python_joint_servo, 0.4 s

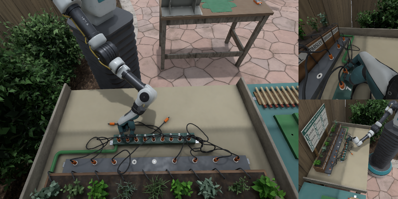R joints 39 2 36 -50 -87 162, 546 -407 54, 42 -48 -77, -77 -64 -1, 3, tips 15 33 125, 18 56 126, 7 45 63, -10 43 56, -22 41 51. Torso joints 455. Base. Camera 818 -522 758, -39 41 -83, 77 64 -4
arm.servo_j([0.678, 0.026, 0.627, -0.869, -1.514, 2.821])
arm.gripper.move(0.003)
arm.move_thumb(0.015, 0.033, 0.125)
arm.move_index(0.018, 0.056, 0.126)
arm.move_middle(0.007, 0.045, 0.063)
arm.move_ring(-0.010, 0.043, 0.056)
arm.move_little(-0.022, 0.041, 0.051)
torso.move(0.455)
base.move(0.000, 0.000, 0.000)

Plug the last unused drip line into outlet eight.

arm.servo_j([0.684, 0.028, 0.581, -0.863, -1.489, 2.844])
arm.gripper.move(0.000)
arm.move_thumb(0.018, 0.062, 0.113)
arm.move_index(0.022, 0.025, 0.110)
arm.move_little(-0.021, 0.041, 0.051)
